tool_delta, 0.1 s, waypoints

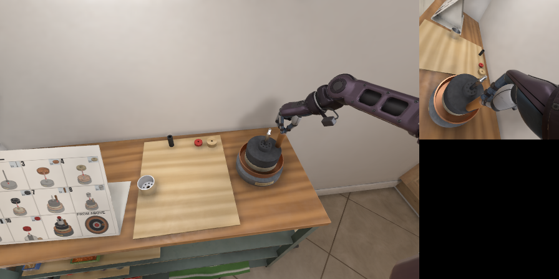R 239 455 447, 0 100 0, -87 0 49, 0, tips 12 35 104, 20 41 105, 6 42 104, -8 35 51, -18 34 46. Base. Camera 666, 0 75 67, 100 0 0

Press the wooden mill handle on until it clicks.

R502499511500500500500t501507497i499494498m499497499r500500500l500499501 B500500500
